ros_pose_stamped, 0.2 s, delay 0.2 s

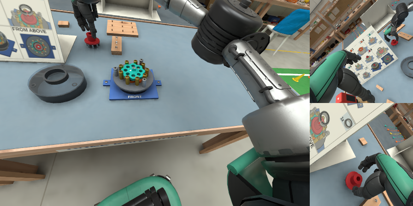R 754 -39 859, 0 0 -100, 94 35 0, 48, tips 15 15 125, 23 78 126, 6 78 126, -10 40 66, -22 39 59. L 530 256 1113, 17 -6 -98, -92 34 -18, 96, tips 15 12 123, 21 -106 124, 4 -106 125, -13 -107 122, -28 -104 102. Base. Head -26 35. Camera 234 -39 1085, 47 -36 -80, -41 -90 16
right_pose: {position: {x: 0.7544, y: -0.0386, z: 0.8586}, orientation: {x: -0.572, y: -0.820, z: -0.001, w: 0.001}}
right_gripper: {position: 0.0479}
right_thumb: {thumb_x: 0.0151, thumb_y: 0.0153, thumb_z: 0.1247}
right_index: {index_x: 0.0234, index_y: 0.0784, index_z: 0.1256}
right_middle: {middle_x: 0.0061, middle_y: 0.0781, middle_z: 0.1256}
right_ring: {ring_x: -0.0104, ring_y: 0.0402, ring_z: 0.0656}
right_little: {little_x: -0.0218, little_y: 0.0389, little_z: 0.0592}
left_pose: {position: {x: 0.5301, y: 0.2561, z: 1.1132}, orientation: {x: -0.570, y: 0.817, z: -0.072, w: 0.053}}
left_gripper: {position: 0.0960}
left_thumb: {thumb_x: 0.0151, thumb_y: 0.0120, thumb_z: 0.1231}
left_index: {index_x: 0.0211, index_y: -0.1057, index_z: 0.1242}
left_middle: {middle_x: 0.0040, middle_y: -0.1062, middle_z: 0.1253}
left_ring: {ring_x: -0.0125, ring_y: -0.1069, ring_z: 0.1216}
left_little: {little_x: -0.0281, little_y: -0.1044, little_z: 0.1022}
base: {forward: 0.0000, left: 0.0000, turn_left: 0.000}
head: {pan: -0.456, tilt: 0.611}

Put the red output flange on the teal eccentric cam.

right_pose: {position: {x: 0.7539, y: -0.0388, z: 0.8463}, orientation: {x: -0.572, y: -0.820, z: -0.001, w: 0.001}}
right_gripper: {position: 0.0473}
right_thumb: {thumb_x: 0.0151, thumb_y: 0.0148, thumb_z: 0.1246}
right_index: {index_x: 0.0234, index_y: 0.0782, index_z: 0.1256}
right_middle: {middle_x: 0.0061, middle_y: 0.0780, middle_z: 0.1256}
right_ring: {ring_x: -0.0105, ring_y: 0.0404, ring_z: 0.0656}
right_little: {little_x: -0.0214, little_y: 0.0397, little_z: 0.0583}
left_pose: {position: {x: 0.5299, y: 0.2559, z: 1.1135}, orientation: {x: -0.570, y: 0.817, z: -0.072, w: 0.053}}
left_thumb: {thumb_x: 0.0150, thumb_y: 0.0120, thumb_z: 0.1231}
left_middle: {middle_x: 0.0039, middle_y: -0.1062, middle_z: 0.1253}
base: {forward: 0.0000, left: 0.0002, turn_left: 0.000}
